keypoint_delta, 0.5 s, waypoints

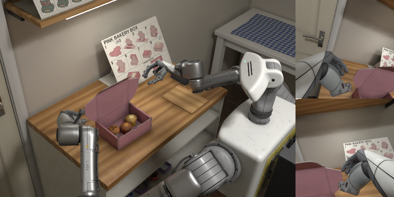R 32 969 1361, -73 66 -16, -41 -24 88, 30, tips 15 28 134, 25 73 135, 7 74 135, -11 43 71. L -249 997 1105, 43 59 69, 85 0 -53, 29, tips 15 -28 134, 26 -74 135, 7 -74 135, -10 -43 71. Base. Camera 2040, 2 62 78, 100 -3 0

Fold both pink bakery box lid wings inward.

R478544572494459451495483445t500500500i500500500m500500499r500500500 L496505535489491518493491508t500499500m500501500r500500500 B500500500
